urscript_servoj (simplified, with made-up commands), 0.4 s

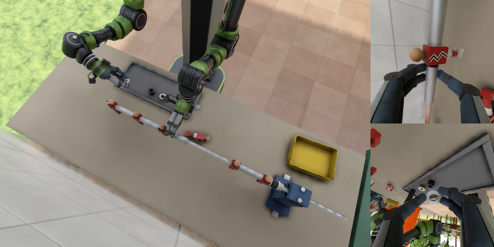R joints 7 15 100 -115 96 -29, 524 -106 116, -27 54 -79, -63 -73 -28, 23, tips 0 -20 145, 12 20 146, -12 21 147. L joints -3 8 114 -1 -100 3, 645 201 131, 88 0 -47, -47 0 -88, 17, tips 0 16 144, 12 -18 146, -12 -18 146. Torso joints 574. Base. Camera 838 361 889, -31 -16 -94, -45 89 -1
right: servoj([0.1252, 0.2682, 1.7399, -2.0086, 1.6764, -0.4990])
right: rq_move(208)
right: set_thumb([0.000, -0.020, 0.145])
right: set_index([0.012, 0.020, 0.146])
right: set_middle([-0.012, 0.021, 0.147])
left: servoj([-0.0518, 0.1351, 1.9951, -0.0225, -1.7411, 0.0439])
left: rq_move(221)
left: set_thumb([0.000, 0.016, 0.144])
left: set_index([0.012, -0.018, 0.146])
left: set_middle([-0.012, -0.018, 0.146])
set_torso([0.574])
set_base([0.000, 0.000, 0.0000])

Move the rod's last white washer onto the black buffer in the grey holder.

right: servoj([-0.2252, 0.1782, 1.9427, -2.4085, 1.7118, -0.7641])
right: rq_move(238)
right: set_thumb([0.000, -0.014, 0.143])
right: set_index([0.012, 0.017, 0.145])
right: set_middle([-0.012, 0.015, 0.145])
left: servoj([-0.0516, 0.1350, 1.9954, -0.0221, -1.7412, 0.0430])
left: rq_move(251)
left: set_thumb([0.000, 0.003, 0.139])
left: set_index([0.012, -0.008, 0.143])
left: set_middle([-0.012, -0.007, 0.142])
set_base([0.000, 0.000, 0.0001])
